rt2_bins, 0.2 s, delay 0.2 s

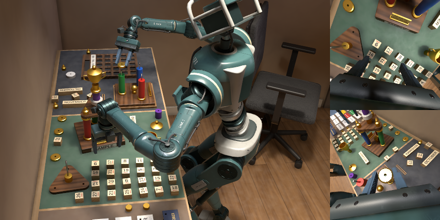R 534 -77 200, -3 70 -71, 100 4 -1, 41. L 333 407 135, 11 -9 -99, -65 -76 0, 86. Base. Camera -309 1398 1202, 30 -74 -60, -91 -41 4

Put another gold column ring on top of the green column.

0 128 128 124 128 128 128 184 128 128 128 128 128 128 56 128 128 128
